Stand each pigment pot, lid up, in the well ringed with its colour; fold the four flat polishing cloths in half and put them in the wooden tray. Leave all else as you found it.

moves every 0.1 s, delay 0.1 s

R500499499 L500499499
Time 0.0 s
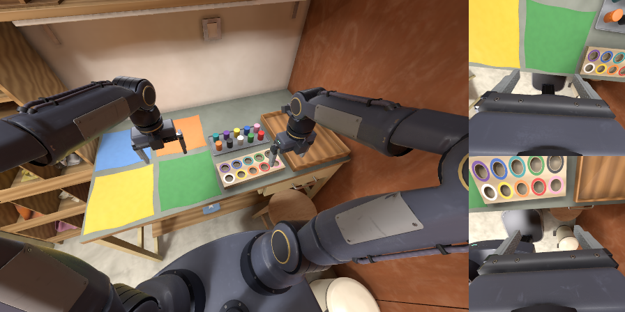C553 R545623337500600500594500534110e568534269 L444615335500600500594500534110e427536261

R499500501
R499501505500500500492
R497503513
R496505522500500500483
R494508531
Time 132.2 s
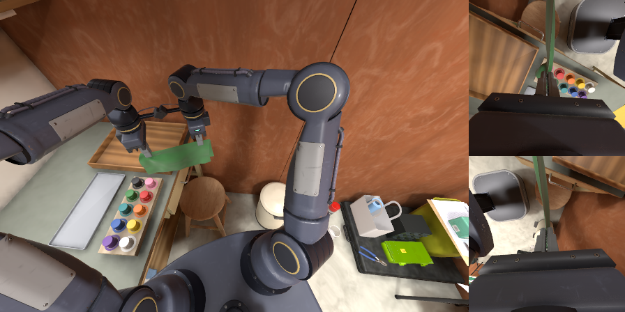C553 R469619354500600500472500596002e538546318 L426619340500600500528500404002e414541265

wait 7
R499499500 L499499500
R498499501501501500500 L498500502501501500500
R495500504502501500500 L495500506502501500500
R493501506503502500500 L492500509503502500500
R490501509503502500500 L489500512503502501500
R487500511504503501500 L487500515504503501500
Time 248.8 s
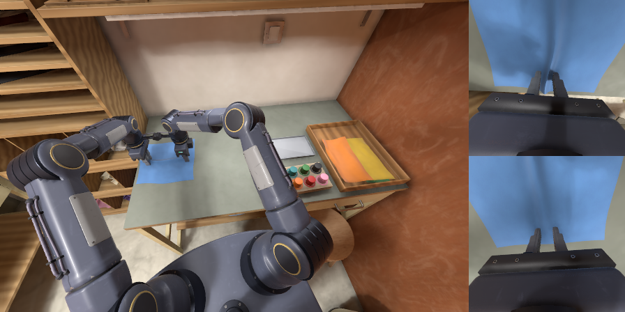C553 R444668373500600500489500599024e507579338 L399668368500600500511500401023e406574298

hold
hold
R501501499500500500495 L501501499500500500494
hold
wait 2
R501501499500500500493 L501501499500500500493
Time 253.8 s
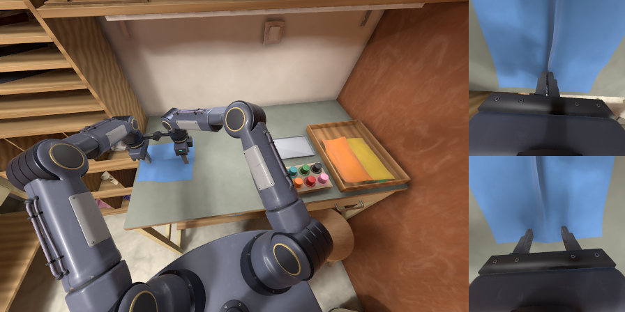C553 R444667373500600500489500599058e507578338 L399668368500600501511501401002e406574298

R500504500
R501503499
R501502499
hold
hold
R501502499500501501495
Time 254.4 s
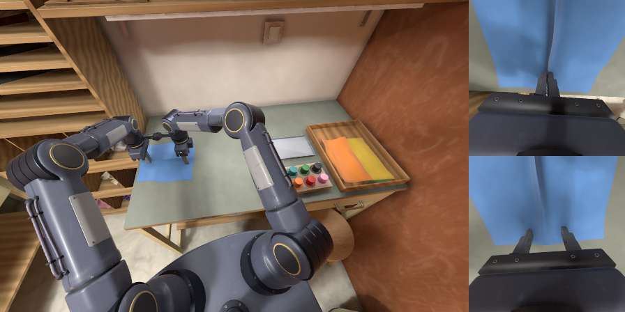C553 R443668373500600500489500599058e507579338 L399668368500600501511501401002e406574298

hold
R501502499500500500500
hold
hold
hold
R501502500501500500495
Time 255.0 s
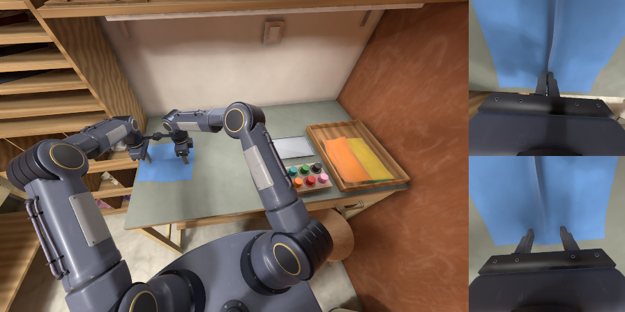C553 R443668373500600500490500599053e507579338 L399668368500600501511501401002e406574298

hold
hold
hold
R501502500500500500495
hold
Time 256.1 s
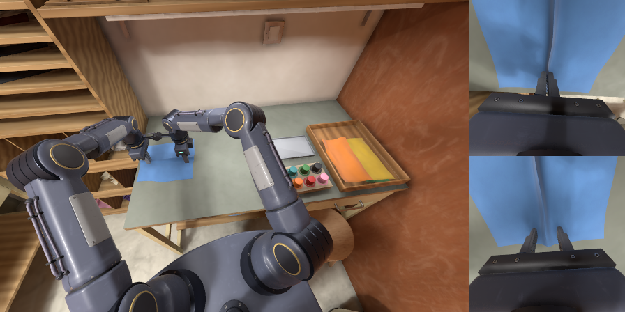C553 R443668373499600500490499599039e507579338 L399668368500600501511501401002e406574298

R501502500500500500496
hold
hold
hold
R501502500501500500494
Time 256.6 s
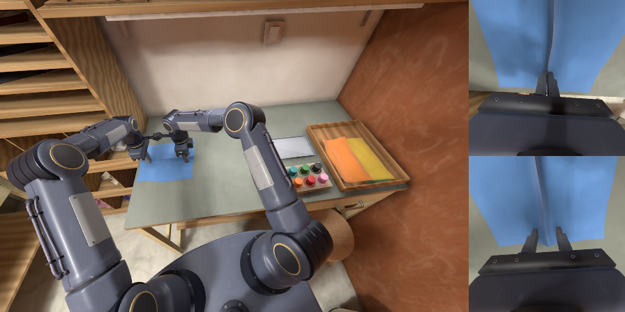C553 R443668373499600500490500599036e507579338 L399668368500600501511501401002e406574298

hold
hold
hold
R501502500500500500496
hold
hold
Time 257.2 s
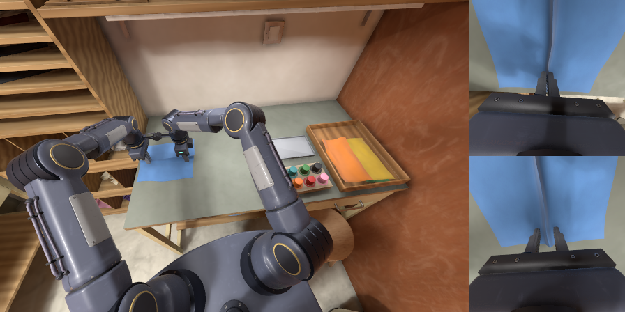C553 R443668373499600500490500599027e507579338 L399668368500600501511501401002e406574298

hold
R501502500501500500495
hold
hold
hold
R501502500500500500495
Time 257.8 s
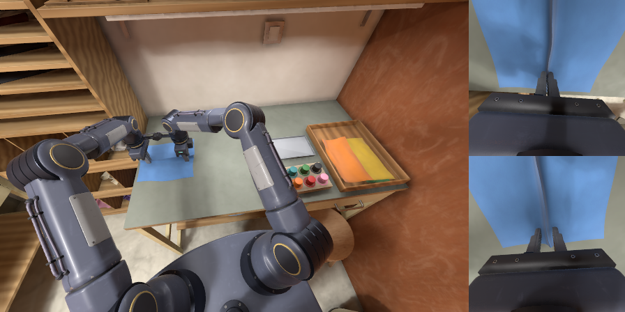C553 R443668373500600500490499599022e507579338 L399668368500600501511501401002e406574298

hold
hold
hold
R501502500501500500495
hold
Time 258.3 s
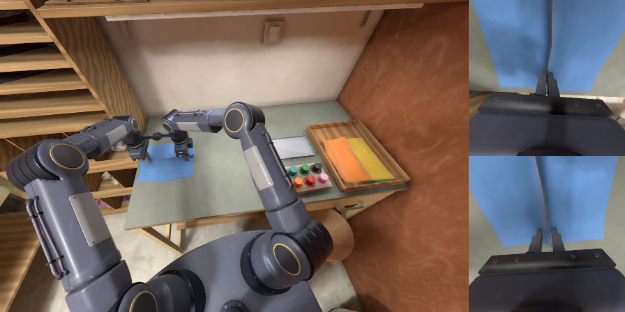C553 R443668373500600500490500599013e507579338 L399668368500600501511501401002e406574298

hold
hold
R501502500500500500494
hold
hold
hold
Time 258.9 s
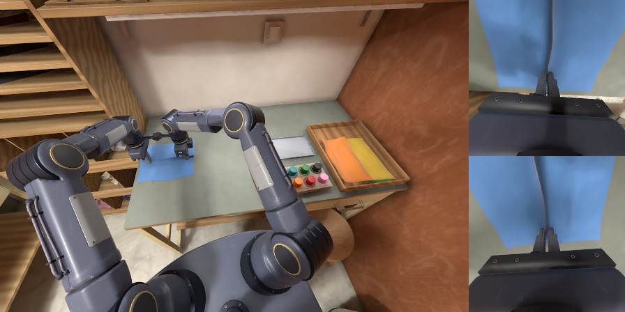C553 R443668373500600500490500600005e507579338 L399668368500600501511501401002e406574298

R501502500500500501495
hold
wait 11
R501500499 L501499499
R501497499 L501496499
R501492499e502500501 L501491499
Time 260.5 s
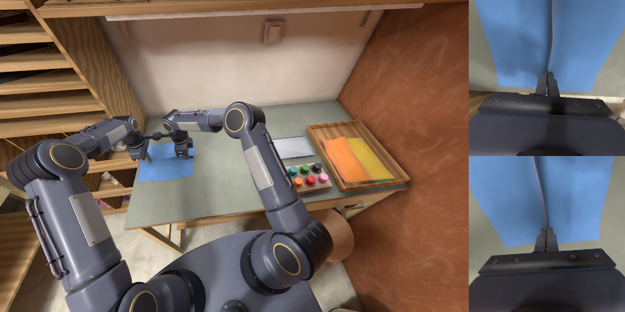C553 R443668373499600500490500600002e507579338 L399668368500600501511501401002e406574298

R501487499500499500500e503498500 L501486499
R502483499e502496500 L501483499
R501482499 L501483500500499500500
R501483499 L501483499
R501483499 L501483499
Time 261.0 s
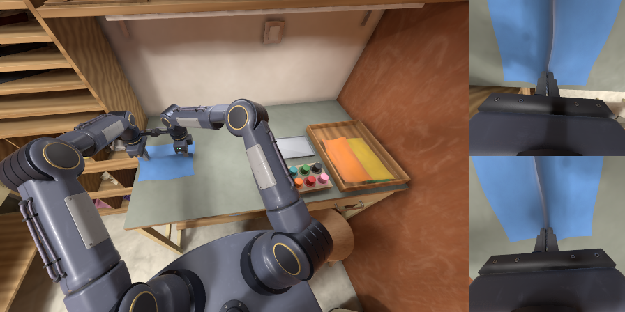C553 R444662373499600500489500599002e509576337 L399662368500600500511500401002e407571296

R501480499 L501480499
R500477499 L501477499
R501474498 L501474499
R501472498 L501473498
R501471498 L501471498
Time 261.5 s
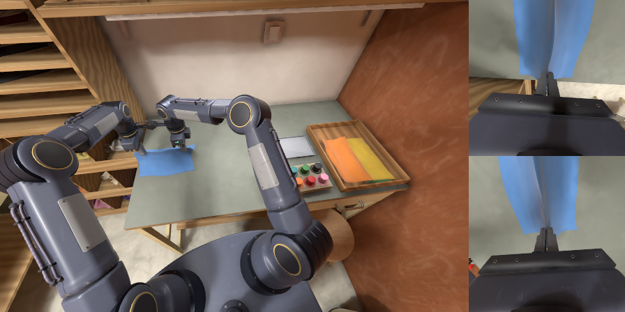C553 R444650373499600500489500599002e510571334 L399650368500600500511500401002e408565293

R501472498 L501471498
R502472497 L502471498
R503471496 L503471496
R507472491 L507473492
R511475486 L510474487500501500500
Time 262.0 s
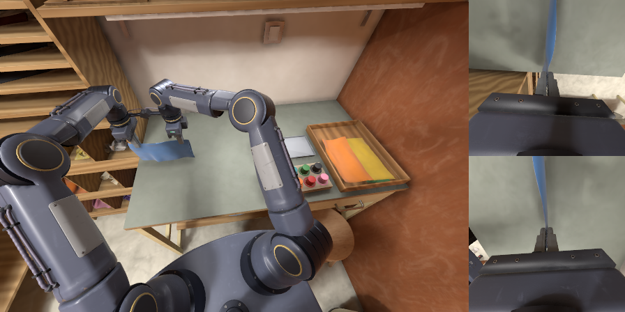C553 R444637372499600500489500599002e511566332 L400637367500600500511500401002e410562290

R515479481500501500500 L515479483
R517483478500502499500 L517483480500502500500
R519485476 L519485478
R520486475500501500500 L519485477500502500500
R520486475500502500500 L520485478
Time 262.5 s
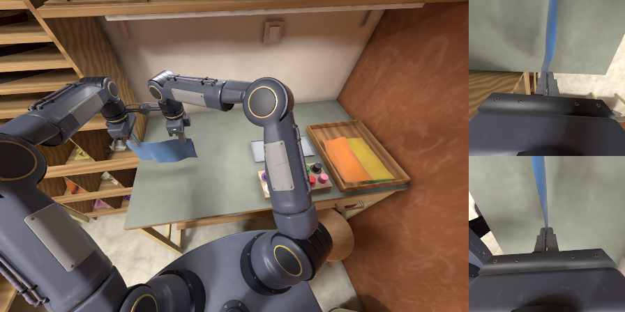C553 R451627363500600501491499600002e520556326 L406627359500600501509501400002e411552281

R519486476 L519486479499502500500
R517487478500501500500 L517488480
R516489481499501500500e518490492 L515489483500501500500
R513491484499501500500 L513491486500501500500
R510493487500501500500 L510492488
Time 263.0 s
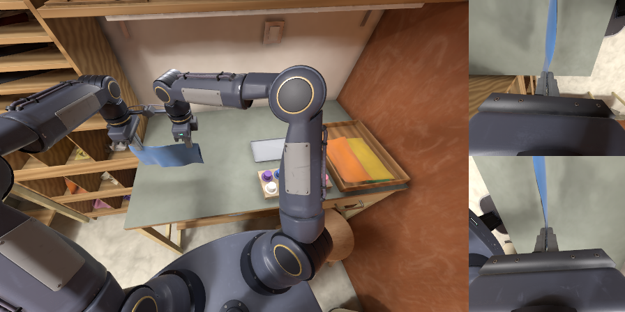C553 R461620351499600500494500600002e532547319 L416620348500600501507501400002e414544270

R507495491 L507495491
R504496494 L505496495
hold
R501499499
hold
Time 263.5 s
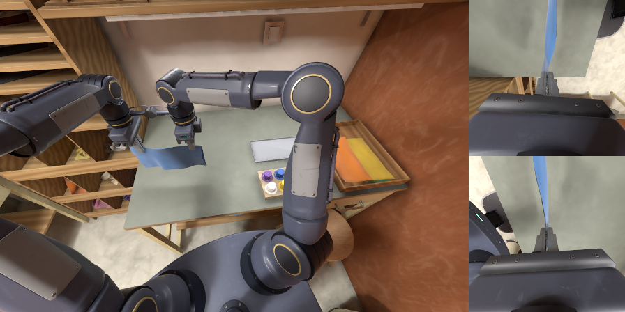C553 R463618348499600501494499600002e534545317 L419618345500600500506500400002e414543268

hold
hold
hold
hold
B500500499
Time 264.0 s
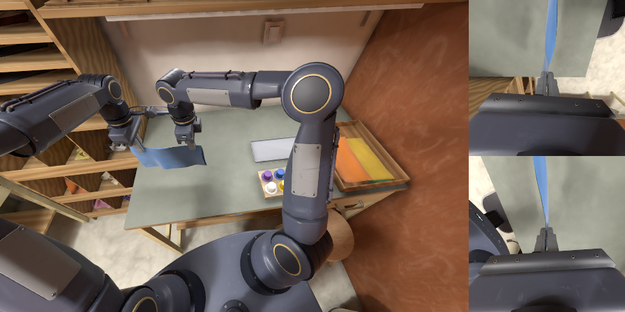C553 R463618348499600501494499600002e535545317 L419618345500600500506500400002e414543268

B499499492
B498498481
B497496468
B495494457
B494493447
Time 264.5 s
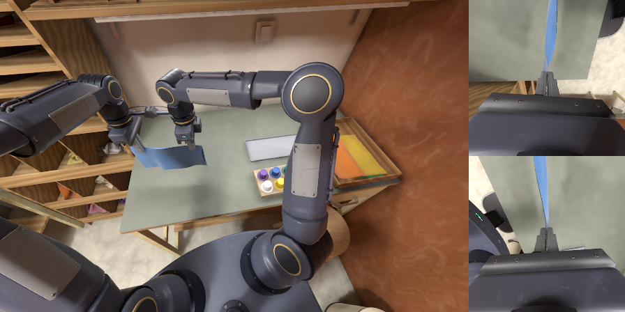C553 R463618348500600501494499600002e537545316 L419618345500600500506500400002e415543270

B493492437
B492492429
B491491424
R501499499500501500500 B491491420
B491490419
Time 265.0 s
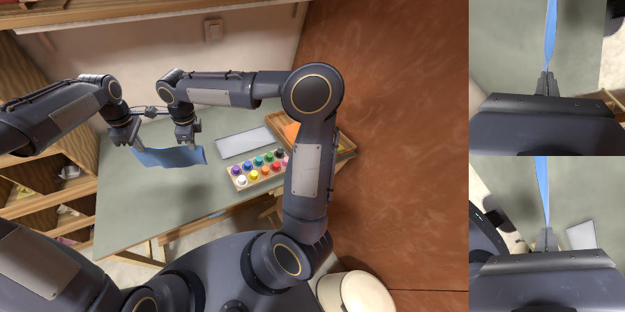C553 R463618348499600501494499600002e537545316 L419618345500600500506500400002e416543270

B491490418
B491490419
B492491426
B492492432
B493493440
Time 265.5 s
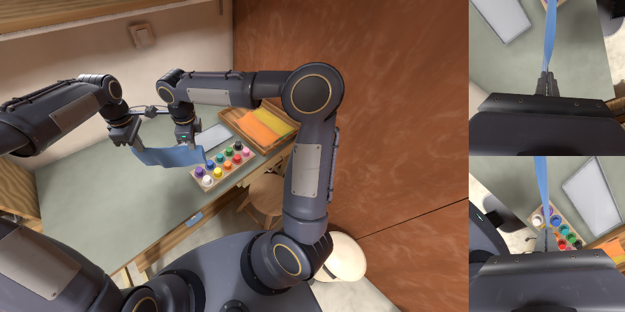C553 R463618348499600500495500600002e534545317 L418618345500600500506500400002e414543268

B494494447
B496495460
B497496470
B499498484
B500499492
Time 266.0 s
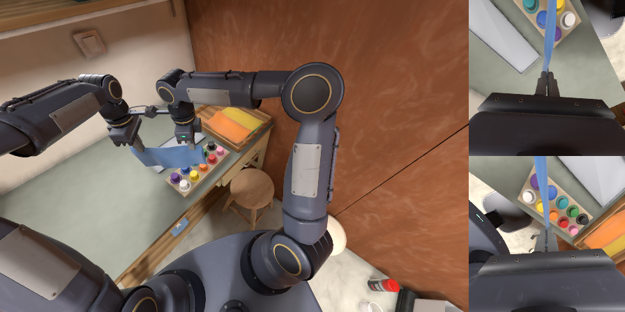C553 R463618348499600500495500600002e535545317 L418618345500600500506500400002e414543269

B502500488
B504500475
B506499460
B507499447
B509498436
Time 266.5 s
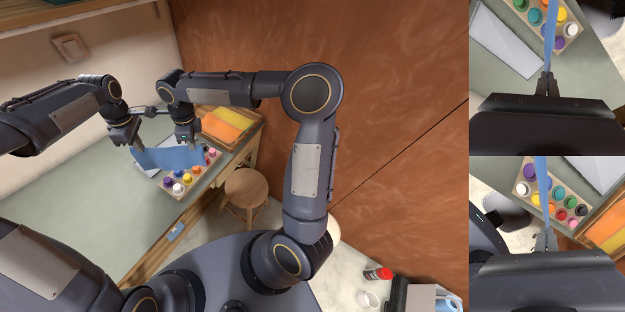C553 R463618348500600501495499600002e535545317 L419618345500600500506500400002e414543269

B510498430
B512498423
R501500499 L501500499 B511498423
B511498422
B510498428
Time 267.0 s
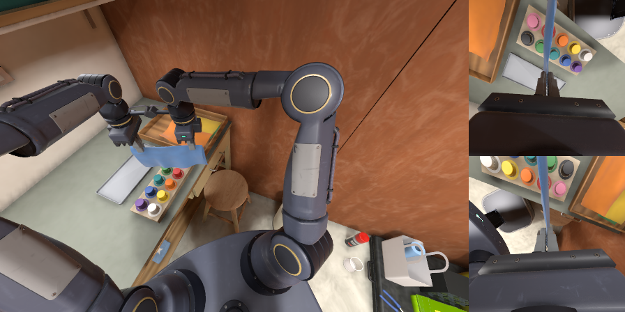C553 R463618348499600500495499600002e535545317 L419618345500600500506500400002e414543268

B510498433
B508499444
B507499455
B505499469
B503499484
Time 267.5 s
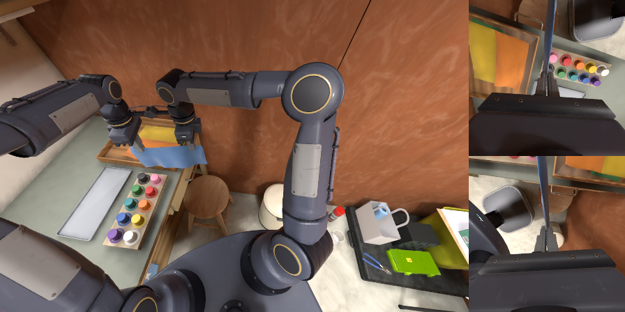C553 R463618347499600500495500600002e534545317 L419618345500600500506500400002e414543268

L500499499
hold
hold
hold
hold
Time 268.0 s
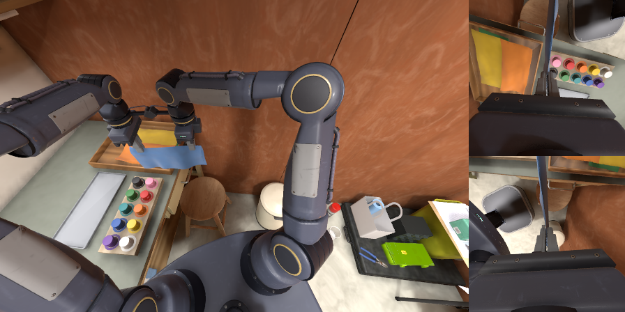C553 R463618347499600501495499600002e534545317 L418618345500600500506500400002e414543268

hold
hold
hold
hold
hold
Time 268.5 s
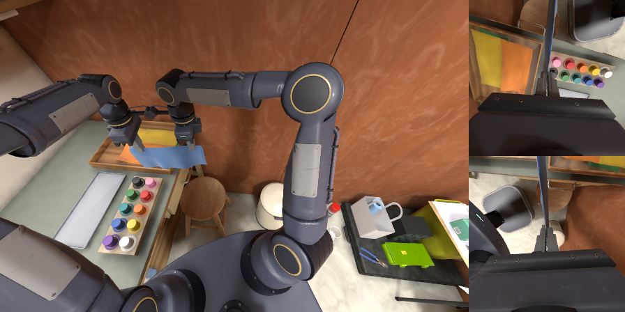C553 R463618348499600501495499600002e534545317 L418618345500600500506500400002e414543268

hold
hold
hold
hold
hold
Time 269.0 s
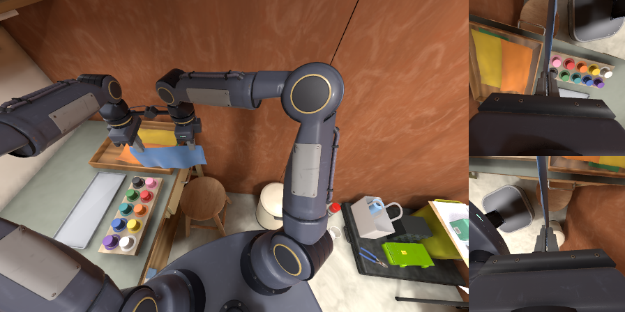C553 R463618348499600501495499600002e534545317 L418618345500600500506500400002e414543268

hold
hold
hold
hold
R499499500 L499499500
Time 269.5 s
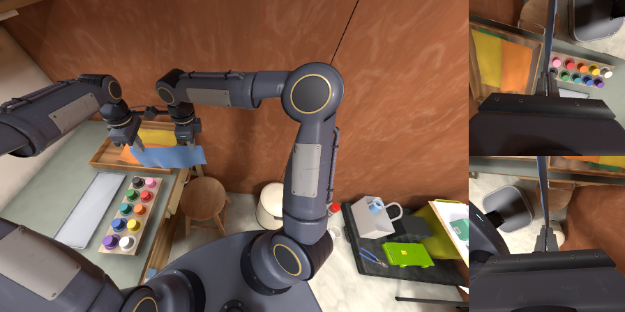C553 R463618348499600501495499600002e534545317 L418618345500600500506500400002e414543268

R497500501501500500500 L497499502501500500500
R495500504502501500500 L494500505502501500500
R492500506503501500500 L492501507503501500500
R488500509504502500500 L489501510504502500500
R485501511505502500500 L485501514505502500500
